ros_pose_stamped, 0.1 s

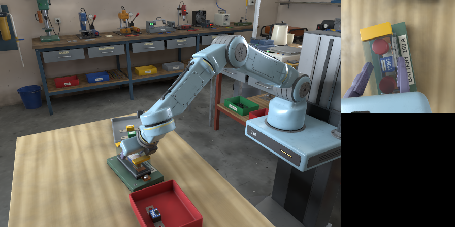R 722 4 925, 11 -61 -79, -99 -16 -2, 53. Base. Camera 945 729 1399, -38 -82 -42, -90 43 -2
pose: {position: {x: 0.7223, y: 0.0038, z: 0.9251}, orientation: {x: 0.719, y: -0.614, z: 0.253, w: 0.205}}
gripper: {position: 0.0533}
base: {forward: 0.0000, left: 0.0000, turn_left: 0.000}

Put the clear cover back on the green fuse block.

pose: {position: {x: 0.7223, y: 0.0027, z: 0.9084}, orientation: {x: 0.721, y: -0.613, z: 0.246, w: 0.208}}
gripper: {position: 0.0438}
base: {forward: 0.0000, left: 0.0001, turn_left: 0.000}
